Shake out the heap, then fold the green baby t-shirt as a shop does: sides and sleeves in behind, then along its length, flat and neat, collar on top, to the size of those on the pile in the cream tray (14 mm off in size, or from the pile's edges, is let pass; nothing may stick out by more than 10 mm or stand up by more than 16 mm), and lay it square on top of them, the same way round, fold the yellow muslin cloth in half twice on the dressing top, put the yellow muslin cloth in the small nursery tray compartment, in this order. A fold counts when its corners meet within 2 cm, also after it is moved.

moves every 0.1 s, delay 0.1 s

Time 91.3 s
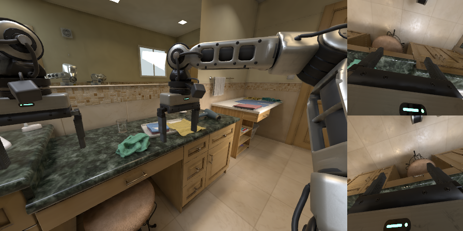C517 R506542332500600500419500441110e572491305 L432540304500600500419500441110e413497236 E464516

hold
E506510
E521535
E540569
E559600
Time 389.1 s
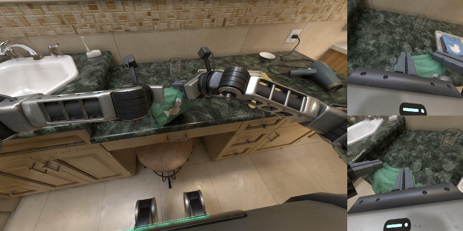C550 R501566346434545560567500574004e603557287 L480567340501549587600500498003e407545285 E492550

R496474514501500501500 L496474514503500500500
R496471515501500501500 L496470515503499500500
R495469516501500502500e491486514 L495469516503499500500
R496469516502500502500e492485513 L496469516503500500500
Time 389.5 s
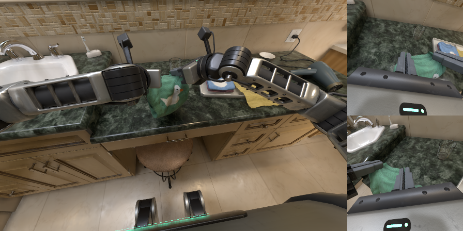C550 R500555352433543561567500574004e600552293 L478555346501546589600500499003e407539286 E492550

R496470515 L496469516503500500500e498482502
R496470515502501501500 L496470515502501500500
R496469515502501502500 L495469515502501500500
R495469516502501502500 L495469516503501500500
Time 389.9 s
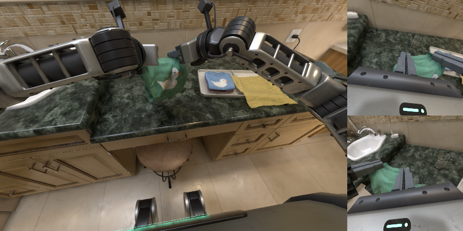C550 R498541358433540562568500574004e595547298 L476542353502543590600500498003e407532287 E492550

R495468516502501502500 L496468516503501500500
R496469516502502502500 L496469515503501500500
R496471515502502502500 L496471514503501500500
R497475512502501502500 L497475513503501500500
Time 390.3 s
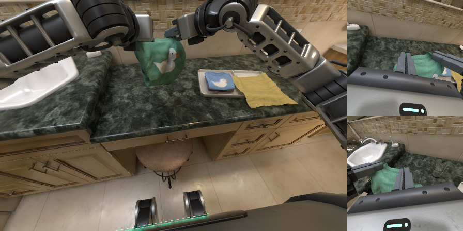C550 R496528365433536565569500572004e590542303 L474528360503540592600500497003e407527287 E492550

R498480509 L497480510502501500500
R499489505 L498489505501501500500
hold
hold
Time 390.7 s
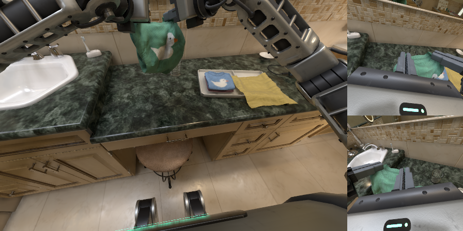C550 R495521368433535565570499572004e587539305 L473522363504537593600500495003e407525288 E492550

R500500500 L500500500
hold
hold
hold
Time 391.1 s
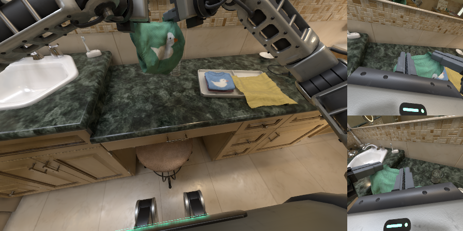C550 R495521368433535565570499572004e587539305 L473522363504537593600500495003e407525287 E492550

hold
hold
hold
hold
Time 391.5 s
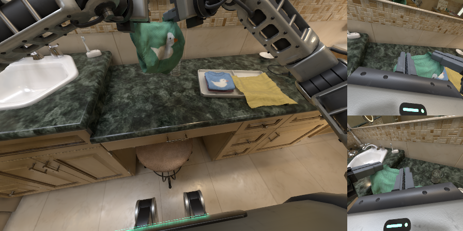C550 R495521368433535565570499572004e587539305 L473522363504537593600500495003e407525287 E492550

hold
hold
hold
hold
